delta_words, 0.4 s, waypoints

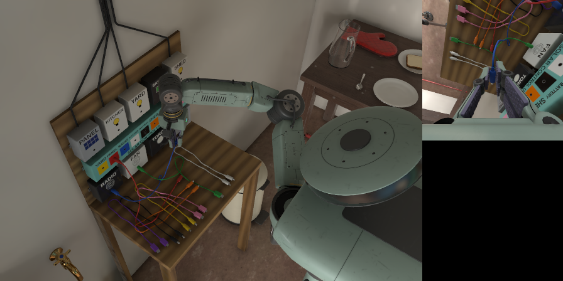R -120 1029 865, 0 100 5, -97 -1 23, 11. Base. Camera 1250, 0 77 64, 100 0 0

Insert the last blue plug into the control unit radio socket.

R left 80 up 11 near 38 tipaway 6 ccw 44 tipleft 1 close 11 B500500500
